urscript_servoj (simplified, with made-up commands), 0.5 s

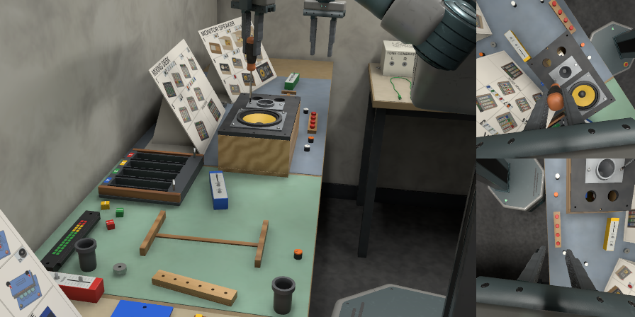R joints 117 72 -112 129 -81 88 -35, 443 -382 1033, 0 0 -100, 100 0 0, 46. L joints 120 -8 -121 74 131 -70 136, 604 -135 1078, 1 0 -100, -94 33 -1, 29. Torso joints 721. Base. Camera 97 1354 1451, 31 -85 -42, -94 -35 1
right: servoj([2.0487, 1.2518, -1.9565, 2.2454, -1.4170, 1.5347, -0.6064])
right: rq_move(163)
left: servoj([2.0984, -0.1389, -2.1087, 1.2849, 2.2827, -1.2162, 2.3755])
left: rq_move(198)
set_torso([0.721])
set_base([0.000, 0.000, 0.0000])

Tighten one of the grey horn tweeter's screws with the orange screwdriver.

left: servoj([1.9832, -0.0846, -1.9264, 1.2825, 2.0848, -1.3430, 1.2746])
left: rq_move(255)
set_base([0.000, 0.000, 0.0005])
